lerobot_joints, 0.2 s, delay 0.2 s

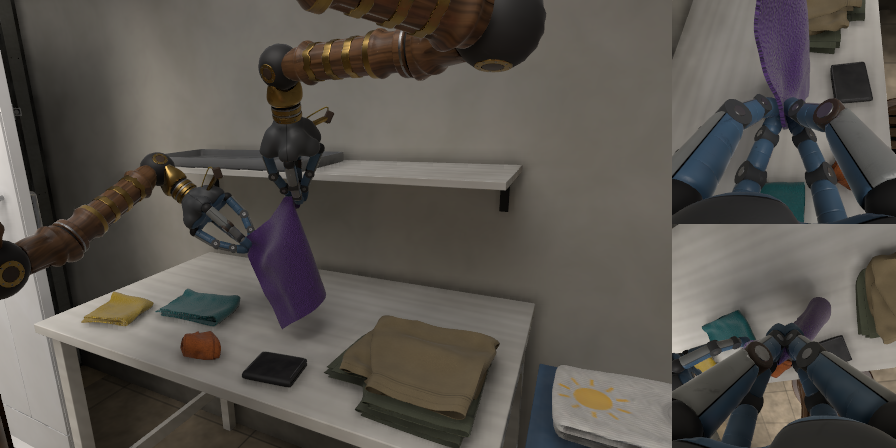R joints 46 79 -99 126 55 -77 -122, 628 -87 362, 37 15 -92, -83 -38 -40, 1, tips 0 -7 182, 9 2 183, 2 13 183, -12 0 181. L joints 20 5 -18 108 52 -97 59, 603 57 234, 16 -76 -63, -73 -52 44, 2, tips 0 12 181, 14 -4 181, 2 -10 183, -12 4 182. Torso joints 543. Base. Camera -216 -629 545, 85 45 -25, 46 -89 -3
{"right_j1.pos": 46.5, "right_j2.pos": 79.0, "right_j3.pos": -99.2, "right_j4.pos": 126.1, "right_j5.pos": 55.0, "right_j6.pos": -76.9, "right_j7.pos": -121.5, "right_grip.pos": 1, "right_thumb_x.pos": 0.0, "right_thumb_y.pos": -7.3, "right_thumb_z.pos": 182.4, "right_index_x.pos": 9.0, "right_index_y.pos": 1.7, "right_index_z.pos": 183.1, "right_middle_x.pos": 2.4, "right_middle_y.pos": 13.4, "right_middle_z.pos": 182.6, "right_ring_x.pos": -12.0, "right_ring_y.pos": -0.2, "right_ring_z.pos": 181.1, "left_j1.pos": 20.5, "left_j2.pos": 5.0, "left_j3.pos": -17.8, "left_j4.pos": 108.5, "left_j5.pos": 52.2, "left_j6.pos": -97.1, "left_j7.pos": 58.6, "left_grip.pos": 1, "left_thumb_x.pos": 0.0, "left_thumb_y.pos": 11.7, "left_thumb_z.pos": 180.6, "left_index_x.pos": 14.4, "left_index_y.pos": -3.7, "left_index_z.pos": 181.2, "left_middle_x.pos": 1.8, "left_middle_y.pos": -9.9, "left_middle_z.pos": 182.5, "left_ring_x.pos": -11.8, "left_ring_y.pos": 3.6, "left_ring_z.pos": 181.7, "t1.pos": 543.0, "forward.pos": 0.0, "left.pos": 0.0, "turn_left.pos": 0.0}

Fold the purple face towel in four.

{"right_j1.pos": 46.3, "right_j2.pos": 76.3, "right_j3.pos": -99.3, "right_j4.pos": 126.4, "right_j5.pos": 52.1, "right_j6.pos": -81.0, "right_j7.pos": -110.8, "right_grip.pos": 0, "right_thumb_x.pos": 0.0, "right_thumb_y.pos": 16.3, "right_thumb_z.pos": 169.9, "right_index_x.pos": -22.8, "right_index_y.pos": 0.4, "right_index_z.pos": 164.2, "right_middle_x.pos": -0.2, "right_middle_y.pos": -17.9, "right_middle_z.pos": 162.3, "right_ring_x.pos": 16.4, "right_ring_y.pos": 0.1, "right_ring_z.pos": 162.7, "left_j1.pos": 19.8, "left_j2.pos": 4.8, "left_j3.pos": -18.7, "left_j4.pos": 112.4, "left_j5.pos": 46.2, "left_j6.pos": -98.3, "left_j7.pos": 60.0, "left_grip.pos": 0, "left_thumb_x.pos": 0.0, "left_thumb_y.pos": -7.6, "left_thumb_z.pos": 168.8, "left_index_x.pos": -14.6, "left_index_y.pos": 0.4, "left_index_z.pos": 163.2, "left_middle_x.pos": -0.4, "left_middle_y.pos": 20.0, "left_middle_z.pos": 164.0, "left_ring_x.pos": 16.7, "left_ring_y.pos": 0.0, "left_ring_z.pos": 162.9, "t1.pos": 543.0, "forward.pos": 0.1, "left.pos": -0.1, "turn_left.pos": 0.0}
